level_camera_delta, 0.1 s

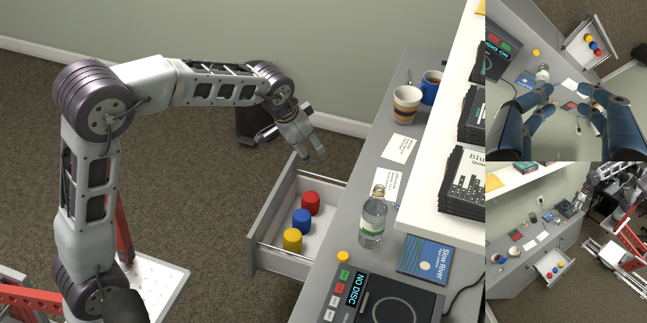R 122 932 1014, 36 90 25, -41 -9 91, 36, tips 18 -26 147, 18 26 147, -18 26 147, -18 -26 147. Camera 1724, -2 69 72, 100 3 0

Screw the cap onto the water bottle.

R526549488493488496501t500500500i500501500m500501500r500499500
